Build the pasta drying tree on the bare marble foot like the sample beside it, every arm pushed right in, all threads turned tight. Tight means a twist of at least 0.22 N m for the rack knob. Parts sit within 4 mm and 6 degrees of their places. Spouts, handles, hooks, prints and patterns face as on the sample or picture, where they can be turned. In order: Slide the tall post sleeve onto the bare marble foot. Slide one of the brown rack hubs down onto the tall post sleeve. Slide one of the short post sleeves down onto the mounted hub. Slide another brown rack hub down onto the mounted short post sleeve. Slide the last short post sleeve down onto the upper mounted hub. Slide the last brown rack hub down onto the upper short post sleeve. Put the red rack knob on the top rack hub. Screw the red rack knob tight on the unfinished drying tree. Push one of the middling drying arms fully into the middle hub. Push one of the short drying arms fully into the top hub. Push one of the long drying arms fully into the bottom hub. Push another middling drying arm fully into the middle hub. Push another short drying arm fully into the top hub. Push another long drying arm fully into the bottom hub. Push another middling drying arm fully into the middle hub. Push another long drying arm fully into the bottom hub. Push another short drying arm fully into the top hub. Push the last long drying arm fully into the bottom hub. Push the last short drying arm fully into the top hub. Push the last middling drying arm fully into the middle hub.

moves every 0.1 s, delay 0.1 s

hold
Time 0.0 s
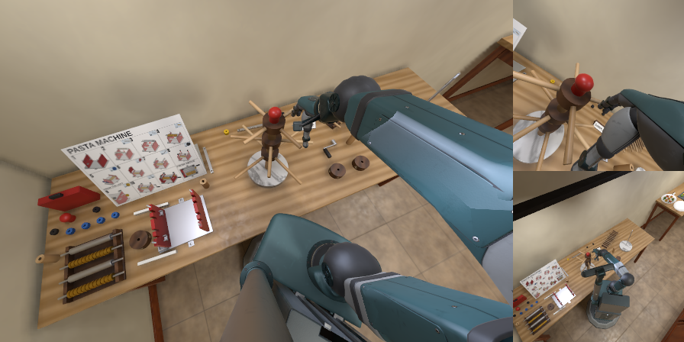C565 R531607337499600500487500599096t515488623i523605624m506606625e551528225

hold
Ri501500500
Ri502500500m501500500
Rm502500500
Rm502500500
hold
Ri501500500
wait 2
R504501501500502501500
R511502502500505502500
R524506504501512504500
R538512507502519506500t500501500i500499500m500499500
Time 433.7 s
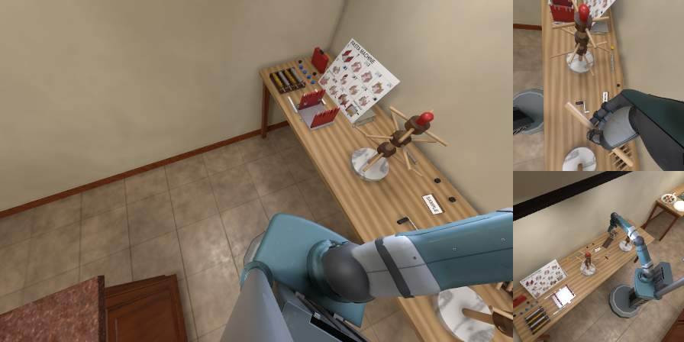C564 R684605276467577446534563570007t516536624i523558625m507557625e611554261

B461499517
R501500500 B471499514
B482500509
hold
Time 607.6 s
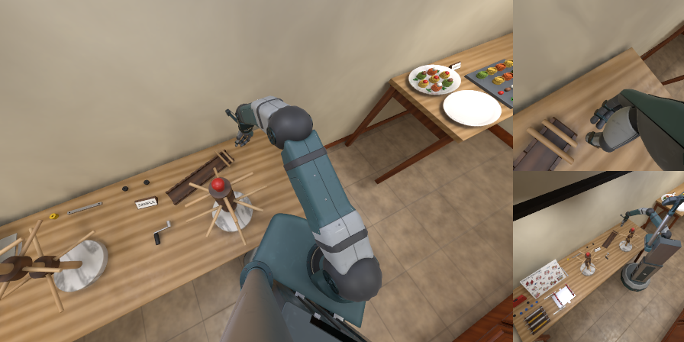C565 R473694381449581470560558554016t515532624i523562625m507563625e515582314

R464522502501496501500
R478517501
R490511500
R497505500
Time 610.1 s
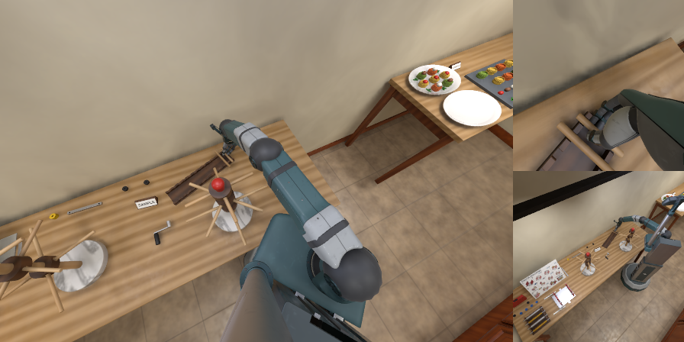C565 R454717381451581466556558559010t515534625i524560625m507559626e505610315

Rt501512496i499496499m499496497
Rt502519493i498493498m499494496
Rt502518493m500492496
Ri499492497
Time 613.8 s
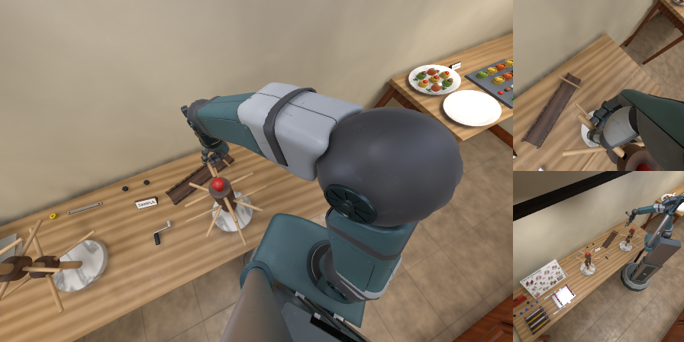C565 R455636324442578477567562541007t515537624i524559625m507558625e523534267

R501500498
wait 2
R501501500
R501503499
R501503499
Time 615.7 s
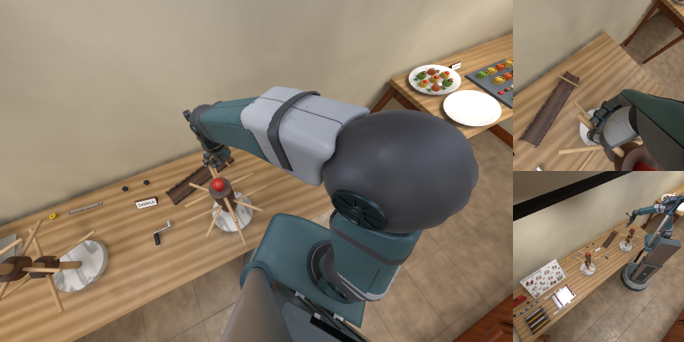C565 R456637322443578475566562543007t516537624i524559625m507558625e524534266

R503499499496499496500
R507500501496507496500
R501499498498497498500
R494498495499486499500
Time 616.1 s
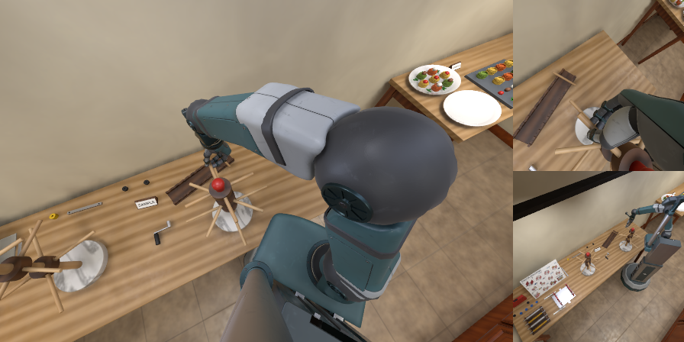C565 R457637322446580472569561539007t516537624i524559625m507558625e523535267

R500500498499498499500
R509502501500513500500
R504499499500502500500
R494497496500486500500
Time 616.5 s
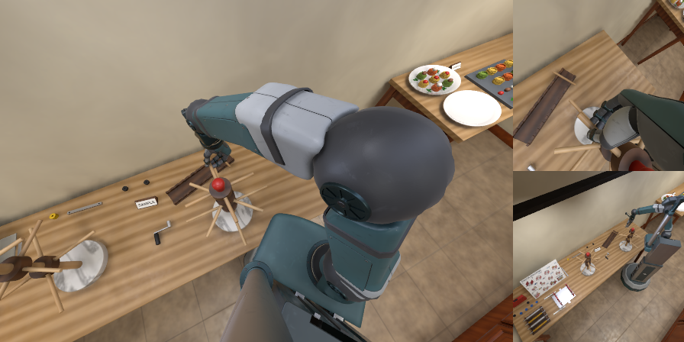C565 R458637322446580472569560539007t516537624i524559625m507558625e523535268

R499500497500497500500
R508502500500513500500
R504500499500502500500
R495497496500487500500
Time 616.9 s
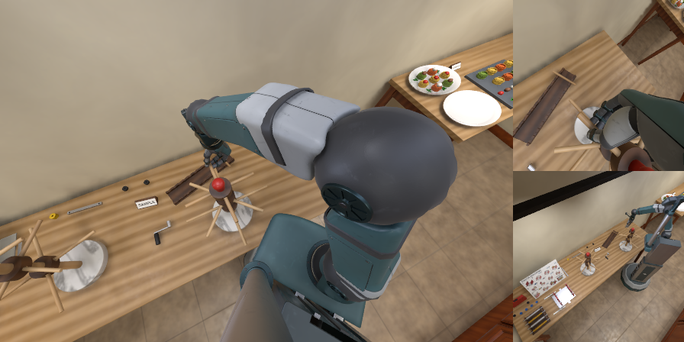C565 R458637322446580472569561539007t516537624i524559625m507558625e523535267

R499500497500497499500
R508502500500513500500
R504500499500503500500
R495497496500487500500t499521491
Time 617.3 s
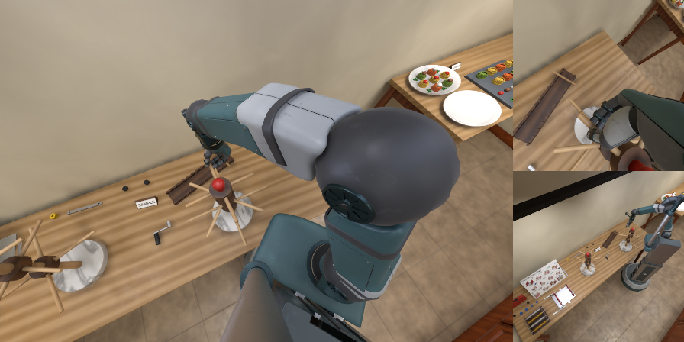C565 R458637322446580472569561539007t516537624i524559625m507558625e523535267

R499500497499497499500
R507503500499512499500
R503500499500502500500
R496496496500487500500
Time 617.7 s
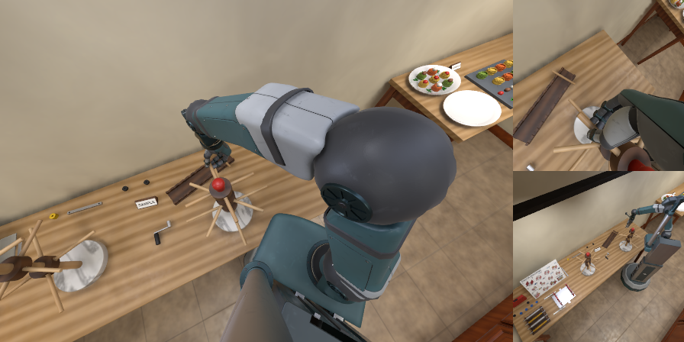C565 R457637321447580470568560541006t516537624i524559625m507558625e523535267

R500499497500497500500
R507503499500512500500
R503500498500502500500
R496496496500487500500
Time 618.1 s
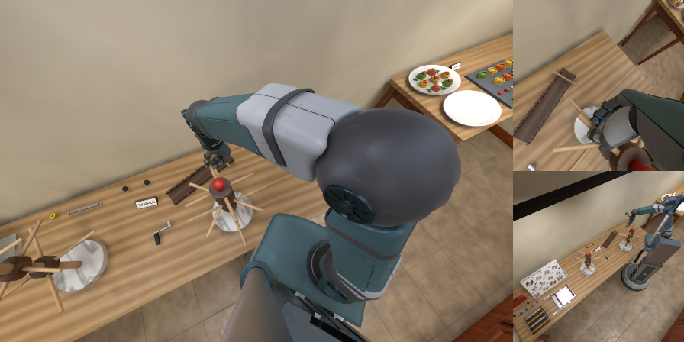C565 R458637321447580472569560540006t516537624i524559625m507558625e523535267

R499500497500496500500
R507504499500511500500
R506502500499508500500
R501499498499497499500
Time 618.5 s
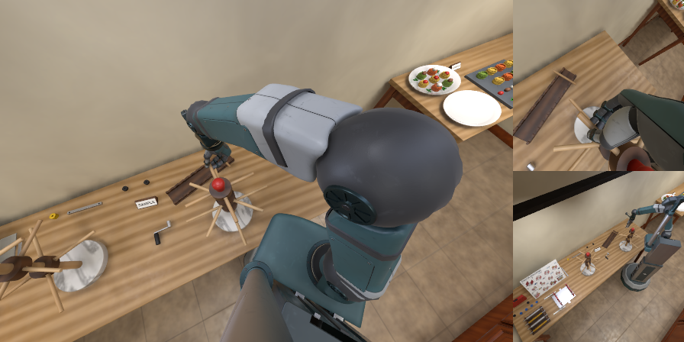C565 R458637321446580472569561540007t516537624i524559625m507558625e523534267

R498499497
R499499498500498500500
hold
R501500499500499500500
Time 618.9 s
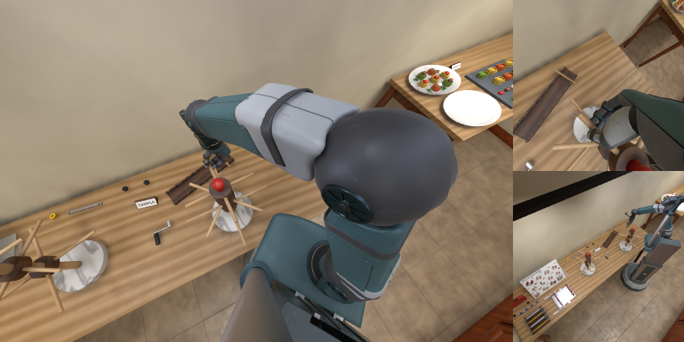C565 R457637321448580469568560542006t516537624i524559625m507558625e523535267

hold
Rt499519493i498490497
Rt498516494i498492497m499490495
R500500500t499512496i499494498m499493497
Rt500504499i500498499m500498499
Rt500499500i500501500m500501500
Rt500498500i500503500m500503500
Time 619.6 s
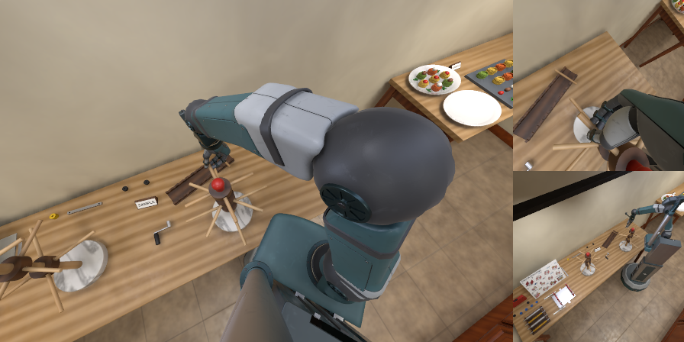C565 R457637321448580469567560543009t516536624i524559625m507559625e523535267

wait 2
R500500500500501500500i500499500
R501500500500504500500
R501500499499506499500
R500499499499505499500
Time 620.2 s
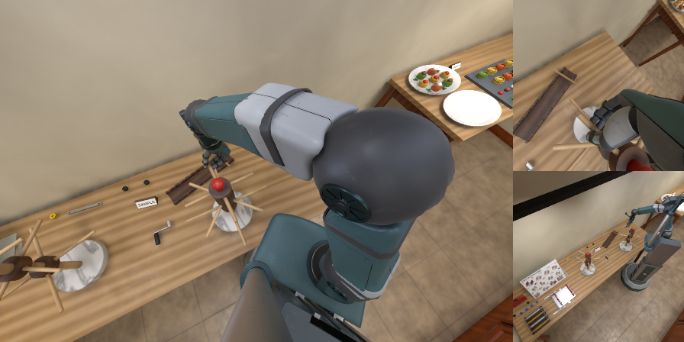C565 R457637321447580471569560540012t515534624i524560625m507561625e522535267

hold
R500500500
Rt500504500i500496500m499495500
hold
Rt500502500m500495500
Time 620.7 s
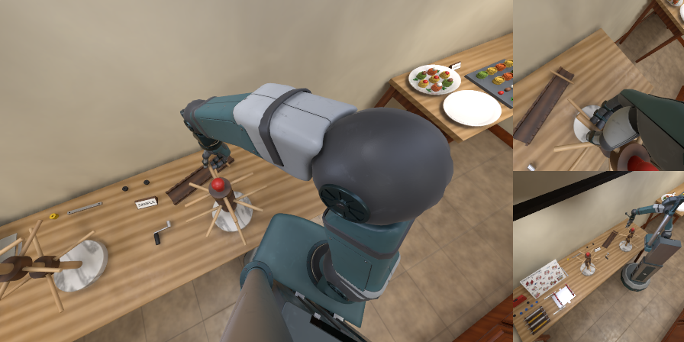C565 R457637321447580472571560537011t515534624i524560625m507560625e522535267

Rt500504499i499500500m500499499
Rt501509497i499498499m500497498
Rt501514495i499496498m499495496
Rt501513496i499495498
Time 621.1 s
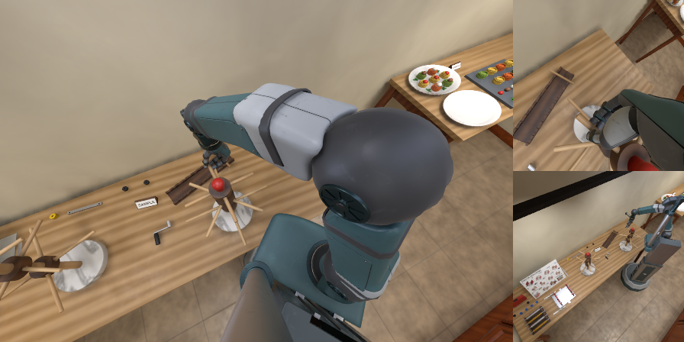C565 R457637321447580472571560537008t515536624i523559625m506559626e522535267

Rt501513496i499494498m499493497
Rt501512496
hold
Rm500493497
Rt501515495i499492498m500492497
R499498499500497500500t502522491i498489496m500488495
R499498497500495500500t502523490i498488495m499488494
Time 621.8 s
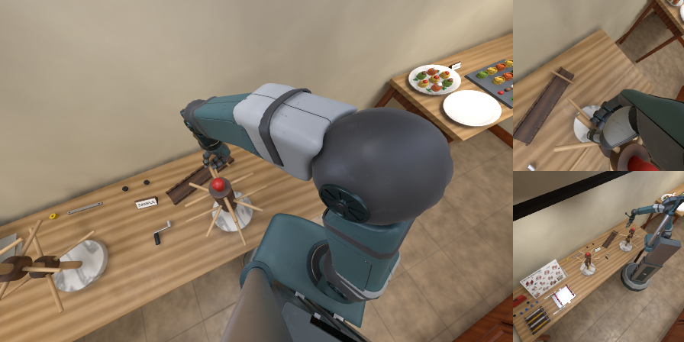C565 R457637321447580471571560538007t515537624i524558625m506559625e522535267

R503501498500504500500t502523490m499487494
R508504499500511500500
R503500497500501500500
R496496495500490500500
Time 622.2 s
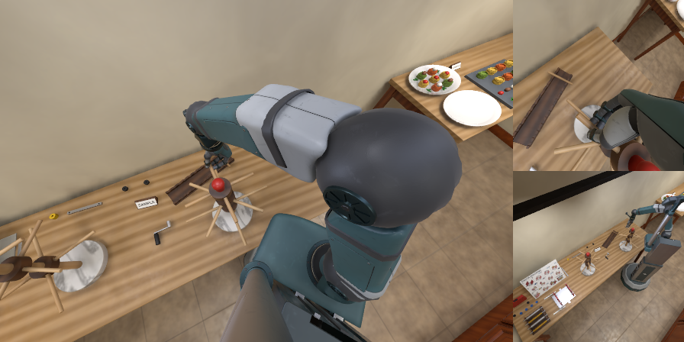C565 R458637321445580474572560534006t516537624i524558625m506558625e523534267

R500500496500498500500
R507504498500510500500
R504501498500502500500
R497496496499490499500
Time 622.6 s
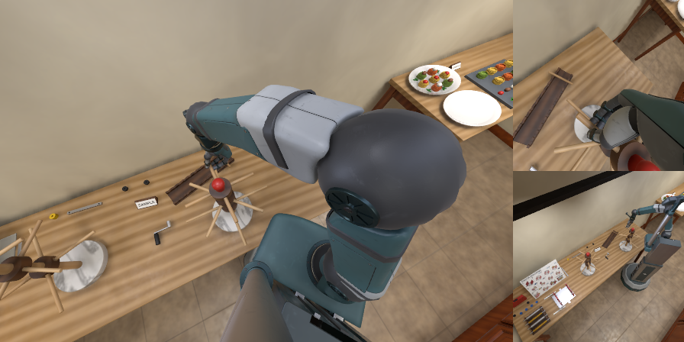C565 R458637320445580475572560535006t516537624i524558625m506558626e524534266

R500499497499498499500
R506504498500510500500
R503501497500502500500
R498497496500491500500
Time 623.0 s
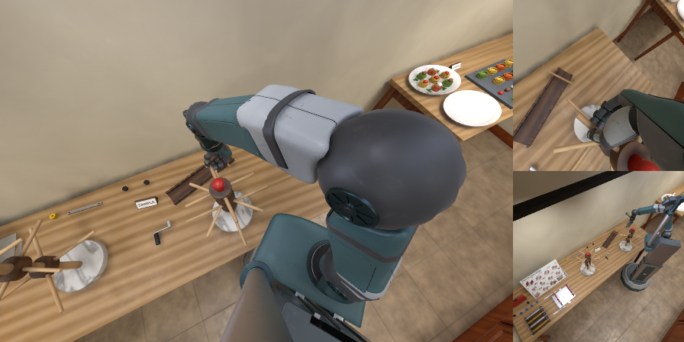C565 R458637320445580474572560535006t516537624i524558625m506558626e523534266

R500500497500498500500
R506503498500509500500
R503500497500502499500
R497497496499491499500
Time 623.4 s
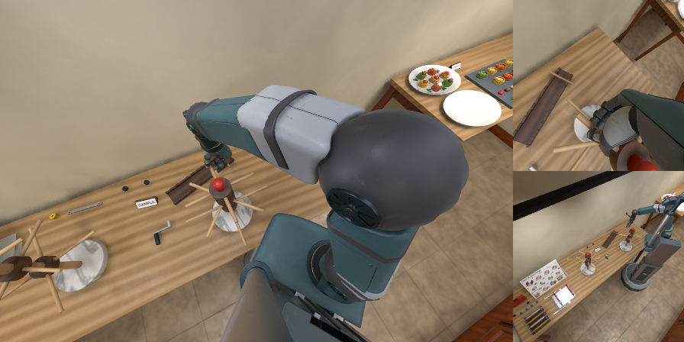C565 R458637320446580473571560536006t516537624i524558625m506558626e523534266

R500500497500498499500
R506503498500509500500
R503500498500502500500
R498497496500492500500
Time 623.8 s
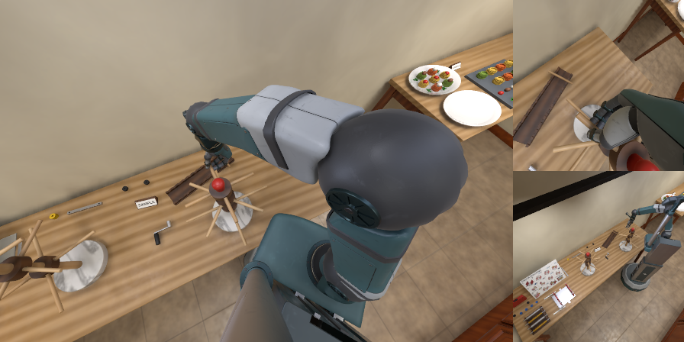C565 R458637320446580474572560535006t516537624i524558625m506558626e524534266

R500500497500499500500t500522491
R505503498500508500500
R503500498500502500500
R498497496499492499500
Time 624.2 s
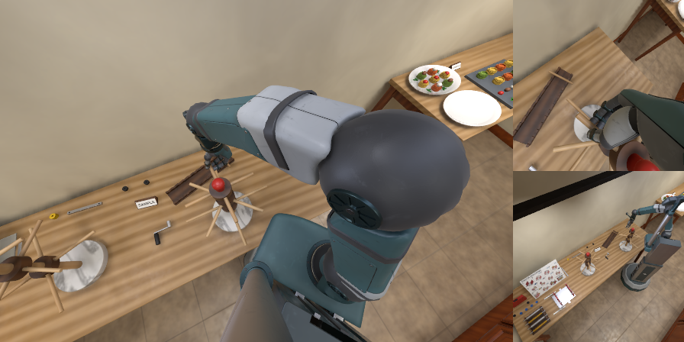C565 R458637320445580474572560535006t516537624i524558625m506558626e524534266

R500499497499498499500
R505503498500508500500
R503501497500502500500
R499497496500492500500
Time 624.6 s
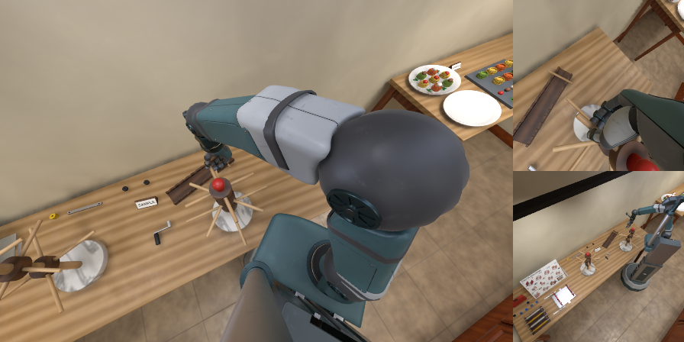C565 R458637320446580474572560535006t516537624i524558625m506558626e524534266

R501499497500498500500
R505503498500508500500
R503501497500502500500
R498497496499493499500
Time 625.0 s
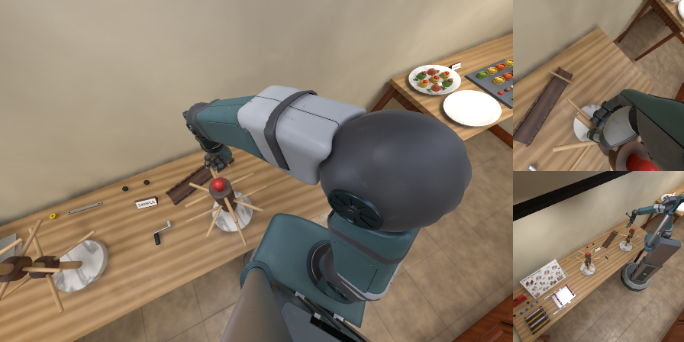C565 R458637319445580474572560535006t516537624i524558625m506558626e524534266

R501499497499499499500
R505503498500507500500
R503500497500501500500
R498497496500493500500
